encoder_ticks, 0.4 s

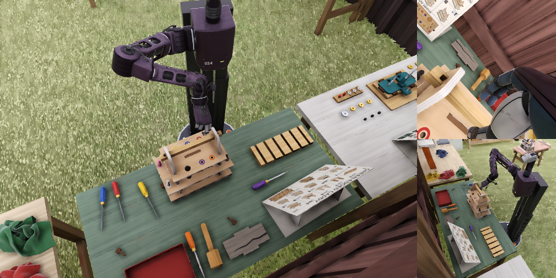R joints 122 42 -121 137 60 -71 82, 426 -110 367, 3 -21 -98, 96 27 -3, 38, tips 13 14 104, 20 65 105, 6 65 105, -8 34 55, -18 33 50. Torso joints 836. Base. Camera 1009 -194 1300, -49 9 -87, 17 99 1
3431,2521,666,3605,2732,1243,2978,38,13,14,104,20,65,105,6,65,105,-8,34,55,-18,33,50,836,0,0,2048

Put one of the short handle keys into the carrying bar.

3431,2520,666,3604,2733,1243,2977,42,13,7,105,18,73,106,4,56,100,-8,34,55,-18,33,50,836,0,0,2048
